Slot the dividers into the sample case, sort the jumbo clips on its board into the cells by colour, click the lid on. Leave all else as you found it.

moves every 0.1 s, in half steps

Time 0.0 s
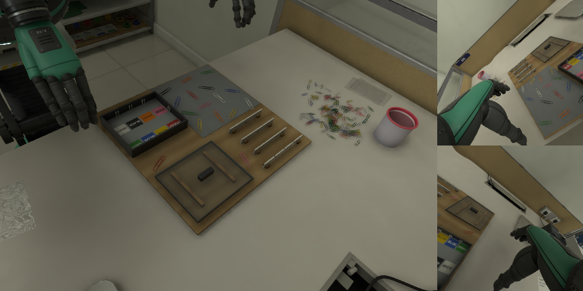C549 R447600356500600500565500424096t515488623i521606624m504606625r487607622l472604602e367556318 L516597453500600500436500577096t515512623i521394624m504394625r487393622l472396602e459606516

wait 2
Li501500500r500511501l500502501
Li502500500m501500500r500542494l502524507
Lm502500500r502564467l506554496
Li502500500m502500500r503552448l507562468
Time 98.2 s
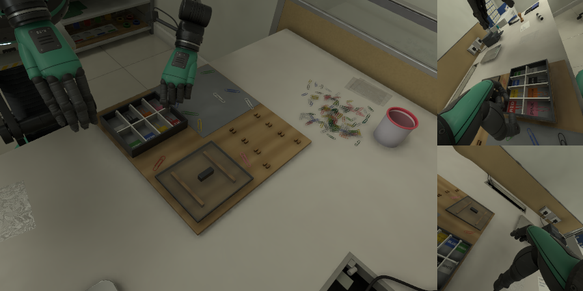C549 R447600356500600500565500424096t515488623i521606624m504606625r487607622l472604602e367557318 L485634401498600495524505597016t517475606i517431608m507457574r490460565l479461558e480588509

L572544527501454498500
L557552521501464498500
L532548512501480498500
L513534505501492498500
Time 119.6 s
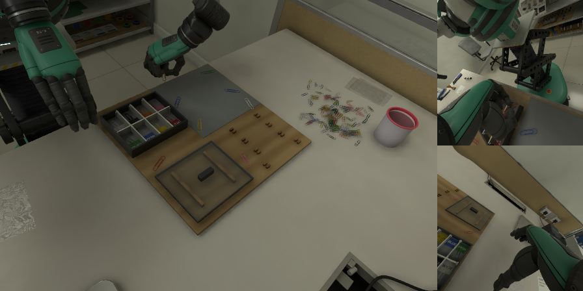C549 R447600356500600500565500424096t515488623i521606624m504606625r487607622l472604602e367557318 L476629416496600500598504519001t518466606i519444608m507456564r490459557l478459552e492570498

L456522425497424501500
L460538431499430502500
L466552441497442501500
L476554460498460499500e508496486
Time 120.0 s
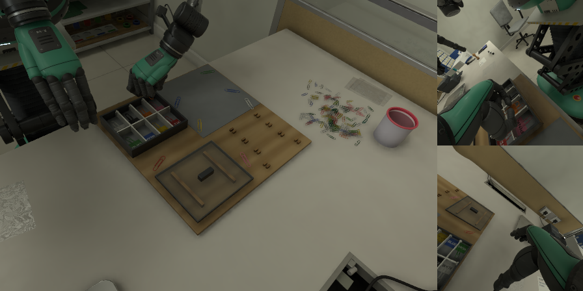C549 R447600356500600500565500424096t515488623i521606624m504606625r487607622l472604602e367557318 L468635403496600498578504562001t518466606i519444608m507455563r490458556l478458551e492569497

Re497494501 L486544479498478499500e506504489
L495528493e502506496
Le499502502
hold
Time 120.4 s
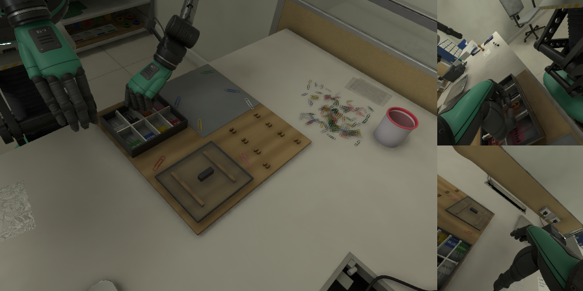C549 R447600356500600500565500424096t515488623i521606624m504606625r487607622l472604602e367556318 L467642400497600498572504569001t518466606i519444608m507455563r490458556l478458551e493569495

L499500502498500499500
L500500500
hold
Lt500495498i501505497r500499500
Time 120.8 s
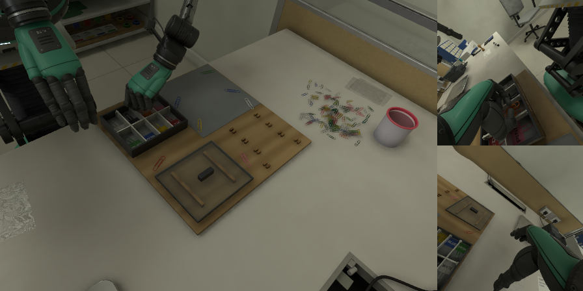C549 R447600356500600500565500424096t515488623i521606624m504606625r487607622l472604602e367556318 L467642400497600497572504569001t518466606i519444608m507455563r490458556l478458551e493570496

Lt500498499i500502499
L500502500t500501500i500499500r500501500
L500500500t500502500i500498500r500501500
L500496500t500503500
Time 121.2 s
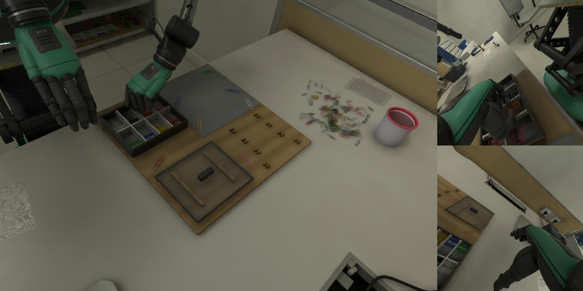C549 R447600356500600500565500424096t515488623i521606624m504606625r487607622l472604602e367556318 L467642400497600497572504569001t517466606i519444608m507455563r490458556l478458551e493570495

L504488505500498500500t500505500i499492500m500501504r500500503l500501501
L517482511500494500500t499509500i498488500m500501507r500501503l501502505
L545478526500484500500t500507500m500502507r500501507l500501504
L572480543500474500500t500503500m500500506l501502504
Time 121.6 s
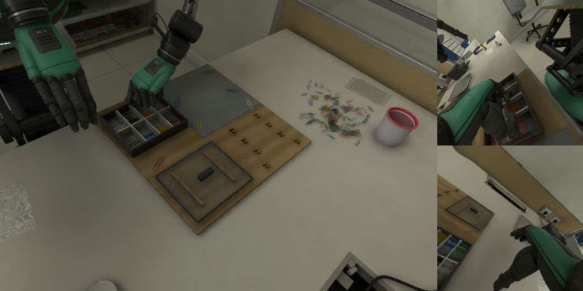C549 R447600356500600500565500424096t515488623i521606624m504606625r487607622l472604602e367556318 L469639401497600497570504571013t517474606i517434608m507457568r490459559l478460554e490573501

L593486556502468501500m499500504l501502503e435574567
L600492562502464501500m499499503r500500502l501501503e435568554
L605498563502464501500r500500502l500500503
L607502563503464499500m500500501r500500502
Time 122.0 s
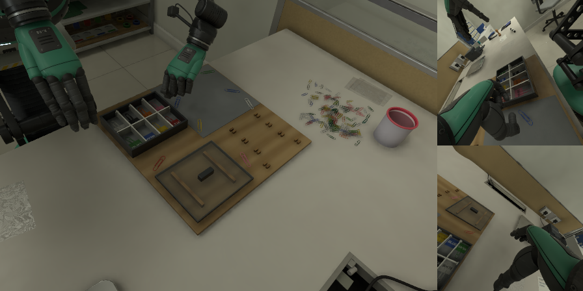C549 R447600356500600500565500424096t515488623i521606624m504606625r487607622l472604602e367556318 L490637413497600496550505587016t517475606i517431608m506456573r490460564l479461558e477586512

L608504562501464498500r500500502
L607508563501462498500
L607514563501462498500e485508508
L603520562503464499500
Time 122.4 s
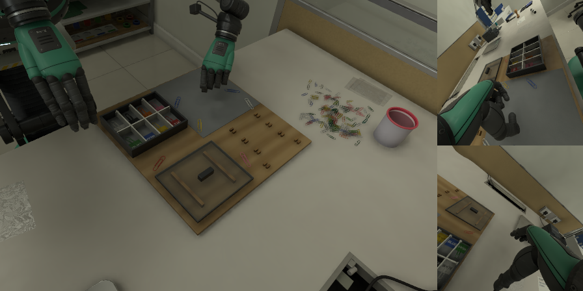C549 R447600356500600500565500424096t515488623i521606624m504606625r487607622l472604602e367556318 L512639425498600496526505596016t517475606i517431608m506457574r490460566l478461559e471591516

L594526554501470498500
L577532543501474498500
L550534529501482498500
L526528514
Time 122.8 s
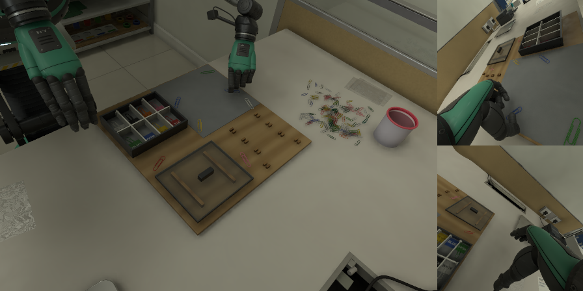C549 R447600356500600500565500424096t515488623i521606624m504606625r487607622l472604602e367556318 L527645434499600496508504600016t517475606i517431608m506457574r490460566l478461559e471592515

L509516505
L502506501
hold
hold
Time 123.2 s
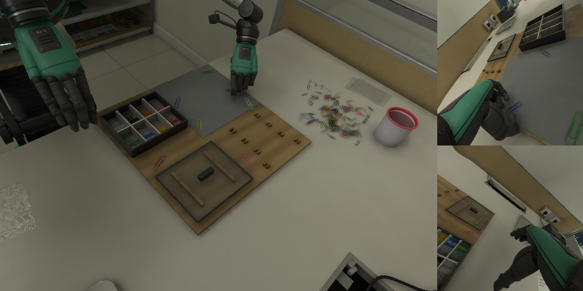C549 R447600356500600500565500424096t515488623i521606624m504606625r487607622l472604602e367556318 L529647435500600496507504600016t517475606i517431608m506457574r490460566l478461559e472592515

hold
L498508499t500497500i500503500
L497514501t500495500i501506500
L499514502
L499510502i501506500
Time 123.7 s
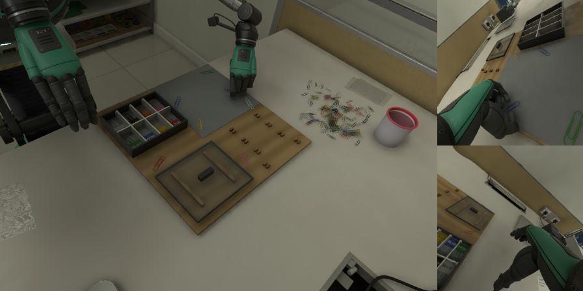C549 R447600356500600500565500424096t515488623i521606624m504606625r487607622l472604602e367556318 L528649435500600496507504600011t517472607i517435608m506457574r490460566l478461559e472592515

Li500506500
Lt500499500i500505500
Lt500498500i500505500
Lt501496500i501505500
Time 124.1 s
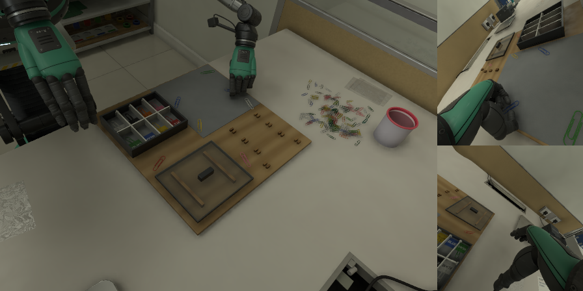C549 R447600356500600500565500424096t515488623i521606624m504606625r487607622l472604602e367556318 L528650435500600496508504600005t517469606i518441608m506457574r490460566l478461559e472592515

Lt500496500i500505500
Lt500496500i500505500
Lt500498500i500502500
Lt500499499i500502499r500500499
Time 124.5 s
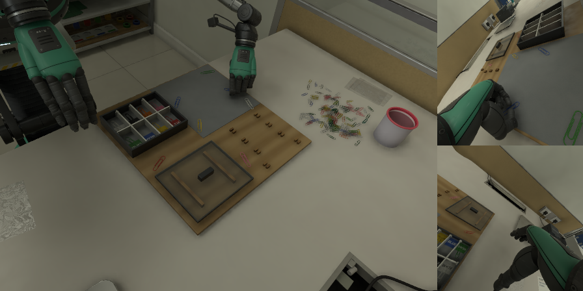C549 R446600356500600500565500424096t515488623i521606624m504606625r487607622l472604602e367556318 L528649435500600496507504600000t517466607i519445609m506457574r490460566l478461559e472592515

Lt501497497i501504497m500500498r500500497l501500498
L501498503t501495497i501506496m500500497
L499490502m500500497r500500497l501499497e501490503
L496468495t500494497i501507497m500500497r500500497e501490503
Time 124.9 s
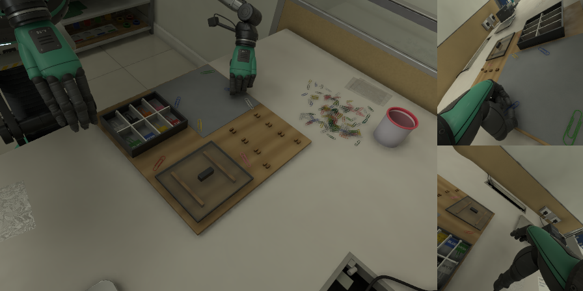C549 R447600356500600500565500424096t515488623i521606624m504606625r487607622l472604602e367556318 L528649435500600496507504600000t518466607i519445608m506457571r490460563l479461557e471592515

L487440486500504500500m500500497r500500497l501500498
L470422471500512500500m500500497r500500497l500500498
L451418451500518500500
L434428433500524500500m500500497r500499497l500500498
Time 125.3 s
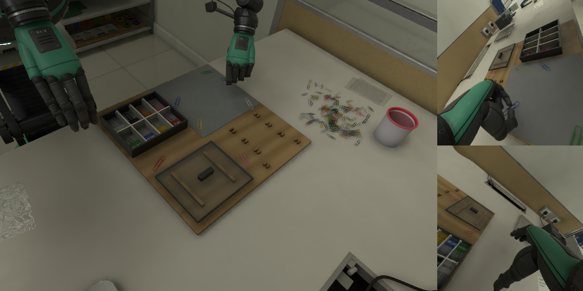C549 R447600356500600500565500424096t515488623i521606624m504606625r487607622l472604602e367556318 L523636430500600496514504599000t518466607i519445609m506457568r490460560l479460555e472591515

L422442425500528500500e532472483
L418458420499532502500m500500497r500499498l500499498
L415470417499532502500
L415482417499532502500m500499498r500499498l500499498
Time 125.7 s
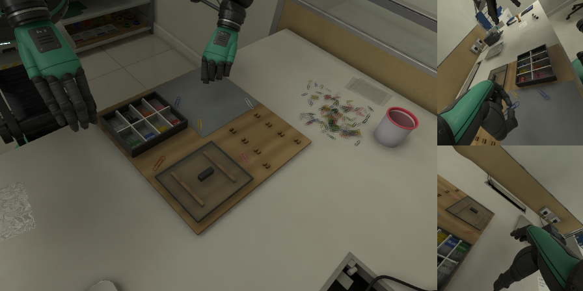C549 R447600356500600500565500424096t515488623i521606624m504606625r487607622l472604602e367556318 L507626414499600496534504594000t518466607i519445609m506457565r490459558l478459552e479584511

L414492414499532502500
L414502414499532502500
L414510414498532499500m500499499r499498499l500499499
L415520417497532501500e558418413
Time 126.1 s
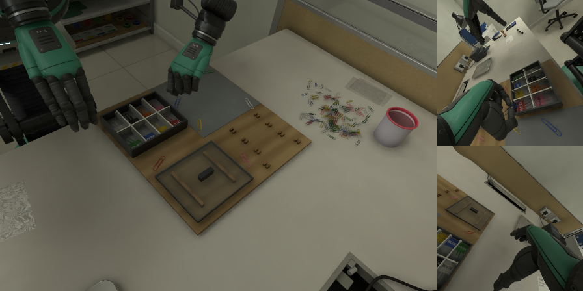C549 R447600356500600500565500424096t515488623i521606624m504606625r487607622l472604602e367556318 L491626400498600497552503585001t518466607i519445609m506456563r490458556l478459551e491570499

L417534417497530501500e553430397
L427550425499528502500
L440562439497522501500
L458562460497514501500
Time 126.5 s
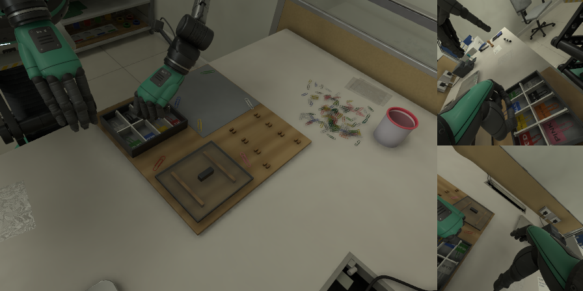C549 R447600356500600500565500424096t515488623i521606624m504606625r487607622l472604602e367556318 L475633385497600498568503573001t518466607i519445609m506455563r490457556l478458551e500559478

L479548480497508501500
L495528493
L501512498
hold
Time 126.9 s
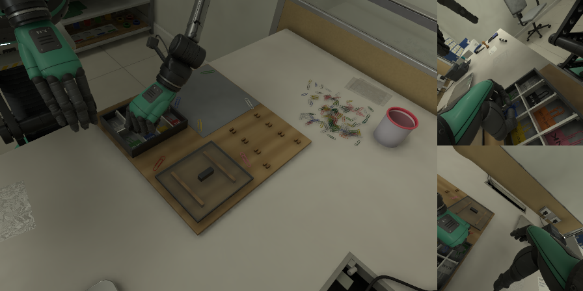C549 R447600356500600500565500424096t515488623i521606624m504606625r487607622l472604602e367556318 L471642381496600498572504569001t518466607i519445609m506455563r490457556l478458551e501559472

hold
hold
Lt500497498i501504498
Lt499500500i500501500
Lt500501500i500499500
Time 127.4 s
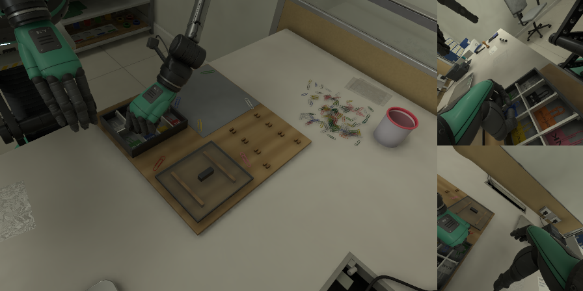C549 R447600356500600500565500424096t515488623i521606624m504606625r487607622l472604602e367556318 L471642381496600497572504569001t518466607i519445609m506455563r490457556l478458551e501559472

L502496501t500502500i500498500
L509488505t501503500i500497500
L520480513500502500500t500507500i499491499m500501505r500501502l500501501
L550480533500508500500t499509501i498488499m500502507r500502506l501502505
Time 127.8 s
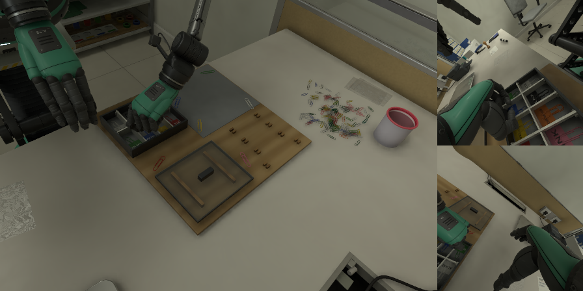C549 R447600356500600500565500424096t515488623i521606624m504606625r487607622l472604602e367556318 L473640382496600497572504569007t518470607i518441608m506455564r490457556l478458551e501560474

L581482552500514500500m500502507r500502504l500502504
L604488564500516500500t499502500m500500506r500501507l501501506
L614492572500518500500i500498500m500500505r500501505
L617496574503520499500t500499499r500501505l501501504
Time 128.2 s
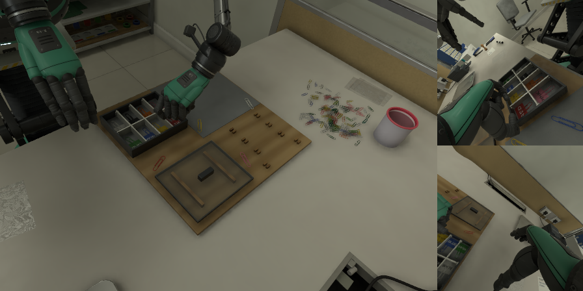C549 R447600356500600500565500424096t515488623i521606624m504606625r487607622l472604602e367556318 L492637393496600497579505561017t517476607i517431608m506457572r490459564l478460557e498564484

L619500574503520499500m500500502r500500502l500500502
L620504573503520499500r500500501
L619510574502520501500
L617514574501520498500
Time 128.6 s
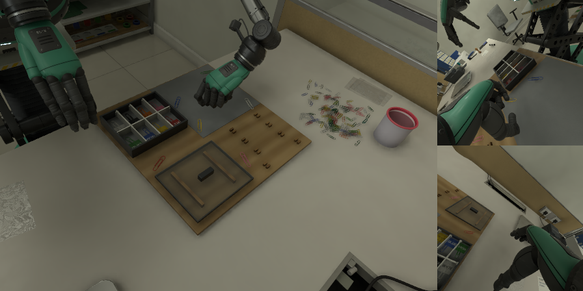C549 R447600356500600500565500424096t515488623i521606624m504606625r487607622l472604602e367556318 L516638408496600498586505550016t517475607i517431608m506457574r490460566l478461559e499565483

L616520571501520498500
L603526562503518499500
L586532552503514499500
L556534534501510498500
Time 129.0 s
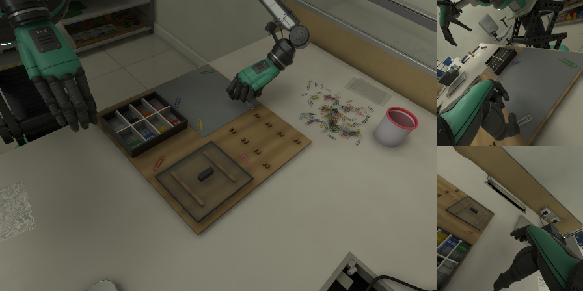C549 R447600356500600500565500424096t515488623i521606624m504606625r487607622l472604602e367556318 L537643420495600498592505540016t517475607i517431608m506457574r490460566l478461559e502566473

L529530518
L511520506
hold
hold
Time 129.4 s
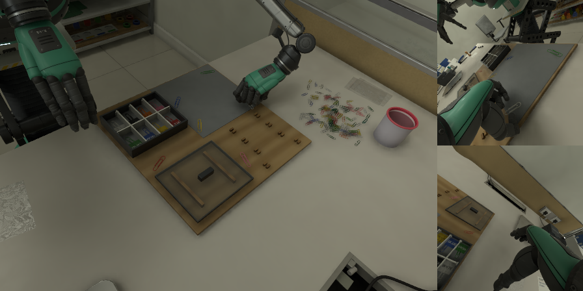C549 R447600356500600500565500424096t515488623i521606624m504606625r487607622l472604602e367556318 L541647422496600498592505538016t517475607i517431608m506457574r490460566l478461559e503569468

hold
L499508497t500497500i500503500
L501516498t501495500i501505500
L501516498e501500485
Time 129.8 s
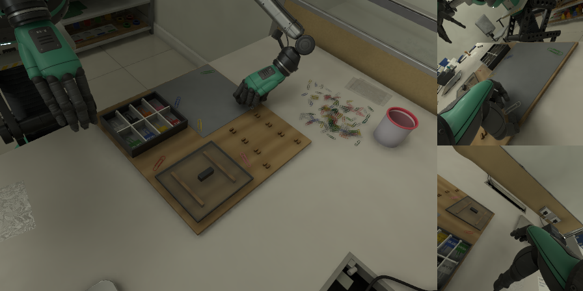C549 R447600356500600500565500424096t515488623i521606624m504606625r487607622l472604602e367556318 L541649422496600498592504538013t517473607i517433608m506457574r490460566l478461559e503569468

L500510500i500505500
Li500505500
Lt499499500i500505500
L500502500t500498500i501505500
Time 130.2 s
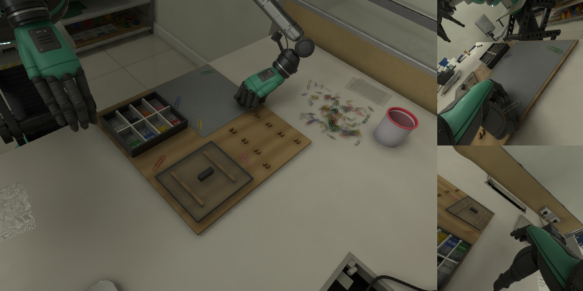C549 R446600356500600500565500424096t515488623i521606624m504606625r487607622l472604602e367556318 L541650422496600498592504538007t517470606i518439608m506457574r490460566l478461559e503569466

Lt500496500i501505500
Lt500496500i500505500
Lt500496500i500505500
Lt500497500i500505500
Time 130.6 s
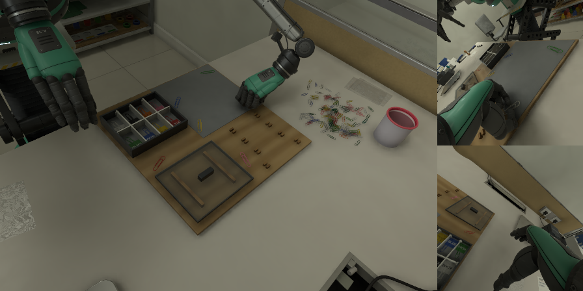C549 R447600356500600500565500424096t515488623i521606624m504606625r487607622l472604602e367556318 L541650422496600498592504538001t517466606i519444608m506457574r490460566l478461559e503569466

Lt500501500i500501500
Lt501498498i501503498m500500499r500500499
L502498501t501495497i501504497m500500497r500500497l501500497
L500490500i501505497
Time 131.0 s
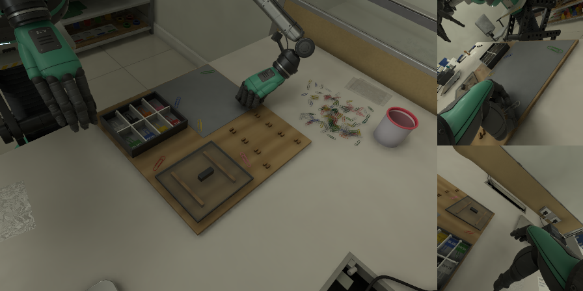C549 R447600356500600500565500424096t515488623i521606624m504606625r487607622l472604602e367556318 L541650422496600499592504538000t518466606i519445608m506457572r490460564l479461558e503569466

L492468498t500494497i501507496m500500497r500500497
L480438494m500500497r500500497l501499498
L461418484500496500500i501507497m500500497l501499498
L434414474500492500500m500500497r500500497l500499498
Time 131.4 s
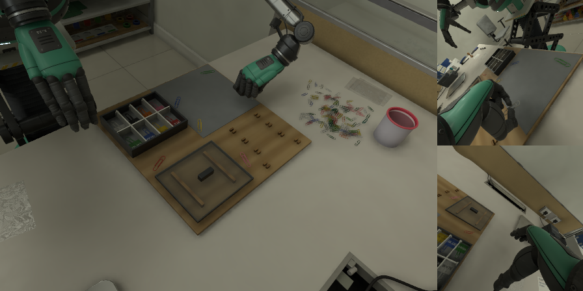C549 R447600356500600500565500424096t515488623i521606624m504606625r487607622l472604602e367556318 L536638420496600499592504539000t518466607i519445608m506457569r490460561l479460555e502564473

L411424464502488501500
L396438456502488501500m500500497r500499497l500500498
L389454453499488502500
L385466452499486502500m500500497r500499498l500499498
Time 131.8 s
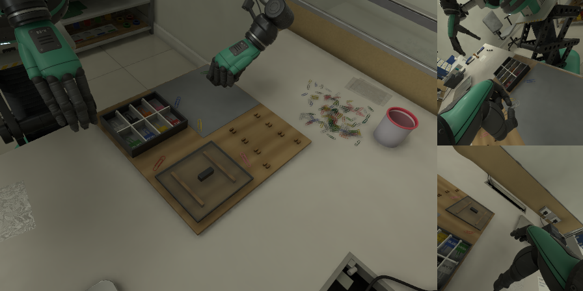C549 R447600356500600500565500424096t515488623i521606624m504606625r487607622l472604602e367556318 L515626411497600499588503547000t518466607i519445609m507457566r490459558l479459553e497562487

L383476452499486502500
L381484451499486502500
L380494448499486502500m500499498r500499499l500499499
L380502448499486502500
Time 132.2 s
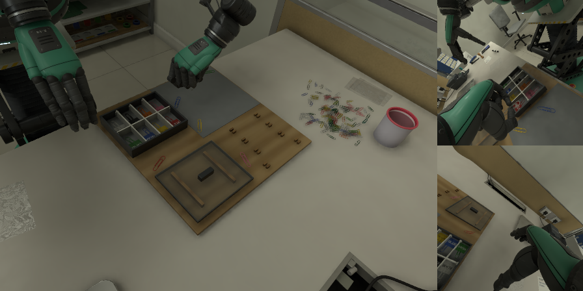C549 R447600356500600500565500424096t515488623i521606624m504606625r487607622l472604602e367556318 L491623402497600498583503555001t518466607i519445609m507456563r490458557l478458551e495563492

L381510451499486502500
L381518451499486502500m500499500r499499499
L384528450499486502500e516482461
L386540451499486502500e519470442
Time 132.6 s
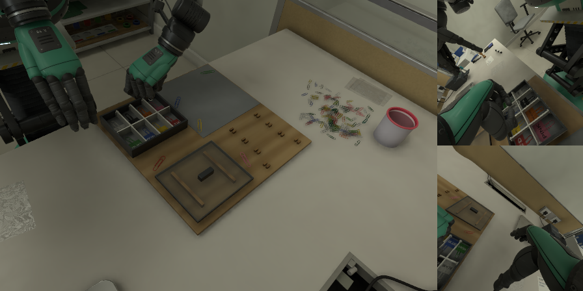C549 R447600357500600500565500424096t515488623i521606624m504606625r487607622l472604602e367556318 L470626393497600499579503562001t518466607i519445609m507455563r490457556l478458551e496560487

L399556455497488501500e521470427
L419570464497490501500
L446570478
L473552490499496502500
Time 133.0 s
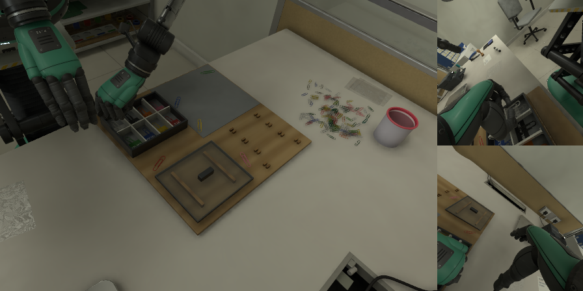C549 R447600356500600500565500424096t515488623i521606624m504606625r487607622l472604602e367556318 L453639386497600498574504567001t518466607i519445609m507455563r489457556l478458551e500554473

L492530498
L500514500
hold
hold
hold
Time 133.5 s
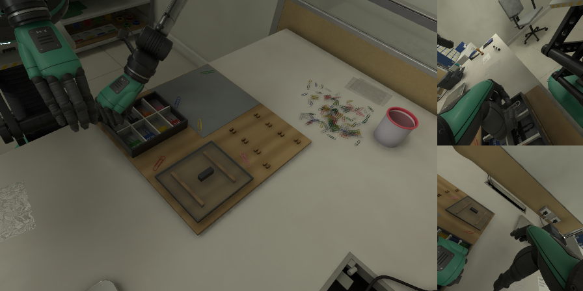C549 R447600356500600500565500424096t515488623i521606624m504606625r487607622l472604602e367556318 L452642386496600498573504568001t518466607i519445609m507455563r489457556l478458551e501555470

Lt500497499i501504498
L500502500t501500500i500501500
L500500500t500501500i500499500
L501496503t500502500i500498500
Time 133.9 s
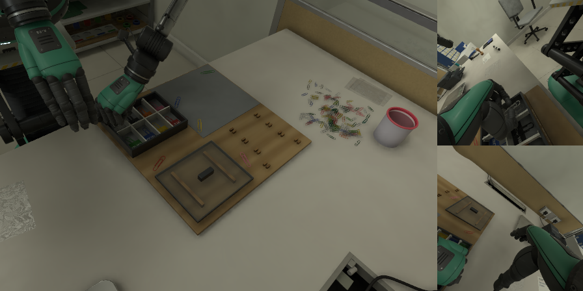C549 R447600356500600500565500424096t515488623i521606624m504606625r487607622l472604602e367556318 L452642386496600498573504568002t518467607i519445609m507455563r489457556l478458551e501555470

L505488507500496500500t500503500i500497500
L517482516500490500500t500507500i499491499m500501505r500502503l500500502
L544480537500478500500t499509500i498487499m500502507r500502506l501502504
L567482561501466498500m500502508r500501505l501503506
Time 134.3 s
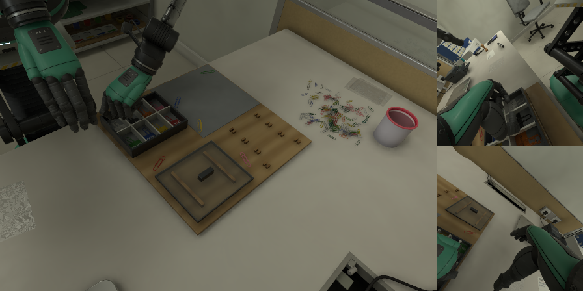C549 R447600356500600500565500424096t515488623i521606624m504606625r487607622l472604602e367556318 L458639391497600497566504575015t518475607i517434608m507457568r490459560l478459554e499556479

L569486566500462500500t499502500i499495500m500500506r500500503l500502503
L557492560500466500500i500499500m500500504r500500502l500500502
L552496552502470501500r500500502l500500502e418646599
L560498561503464499500m500500502e397634583
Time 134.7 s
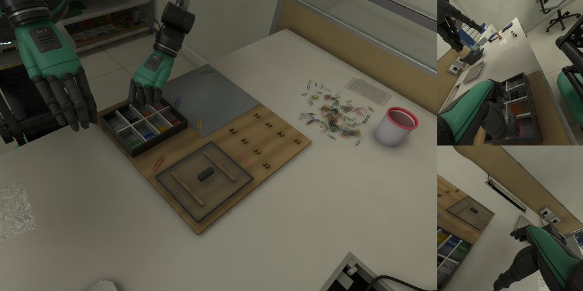C549 R447600357500600500565500424096t515488623i521606624m504606625r487607622l472604602e367556318 L470637402497600495547506588016t517475607i517431608m507457573r490459563l478460557e485581505

L577500582503454499500r500500502e372618575
L583502599503448499500r500500502l501500501e360594564
L583504608503448499500
L581506608504448497500r500500502
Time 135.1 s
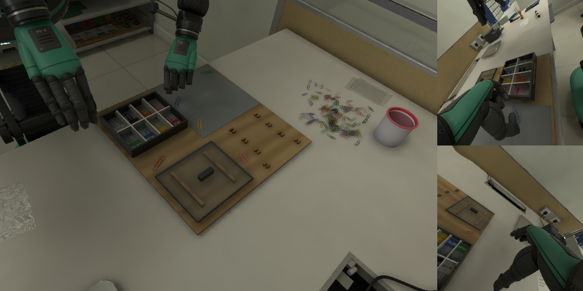C549 R447600357500600500565500424096t515488623i521606624m504606625r487607622l472604602e367556318 L487637420499600495514506599016t517475607i517431608m507457574r490459565l479460559e459601518

L577510611503448499500l500501501
L575512615503448499500
L571516617503448499500e414508513
L565522612503450499500
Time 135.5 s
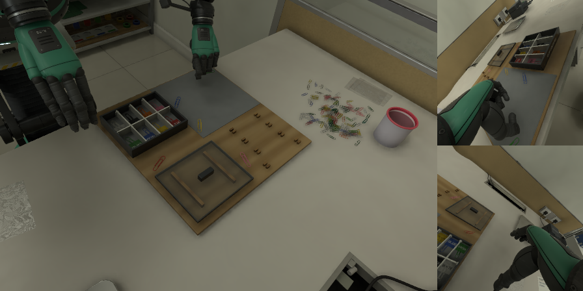C549 R447600356500600500565500424096t515488623i521606624m504606625r487607622l472604602e367556318 L502640442501600495479505598016t517475607i517431608m507457574r490459566l478461560e439606522

L556528600503456499500
L540530573503468499500
L522530543503482499500
L510522519
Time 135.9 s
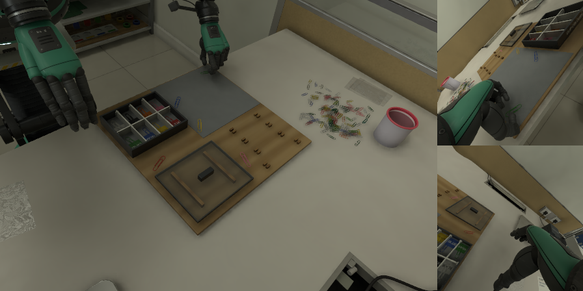C549 R447600356500600500565500424096t515488623i521606624m504606625r487607622l472604602e367556318 L509646454501600496460504592016t517475607i517431608m507457574r490459566l478461560e431607522

L503512506501498498500
hold
L500500500
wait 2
L500500500t500499500i500501500
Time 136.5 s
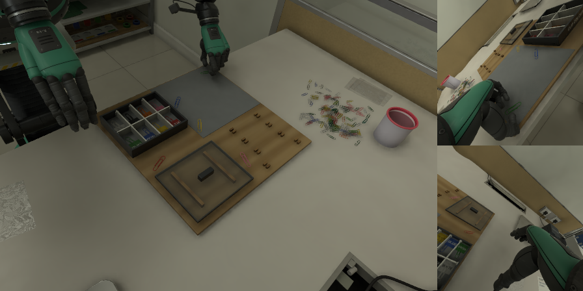C549 R447600356500600500565500424096t515488623i521606624m504606625r487607622l472604602e367556318 L509647455502600496460504592016t517475607i517431608m507457574r490459566l478461560e430608522

L500508500t500495500i500505500
L498516499
L498514499i501505500
L500508500i501505500
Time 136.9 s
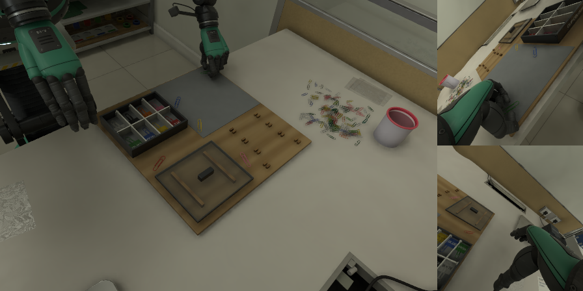C549 R447600356500600500565500424096t515488623i521606624m504606625r487607622l472604602e367556318 L509649455502600496460504592009t517471607i518436608m507457574r490459566l478461560e430608522

Lt500499500i500505500
Lt500498500i500505500
Lt500497500i500505500
L500502500t500496500i500505500
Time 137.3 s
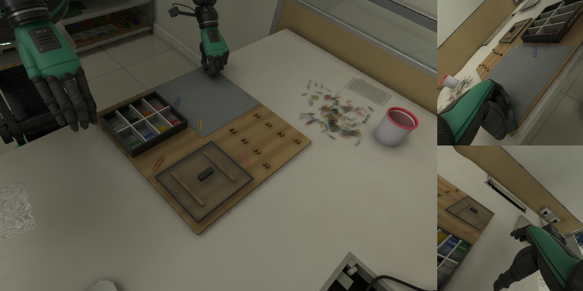C549 R447600356500600500565500424096t515488623i521606624m504606625r487607622l472604602e367556318 L509649455502600496460504592003t517468606i518442608m507457574r490459566l478461560e430608522

Lt500496500i500505500
Lt500496500i500505500
Lt500501500i500501500
Lt501499498i501503498m500500499r500500499l501500499
L499504502t501496497i501505497m500500497r500500497l501499497
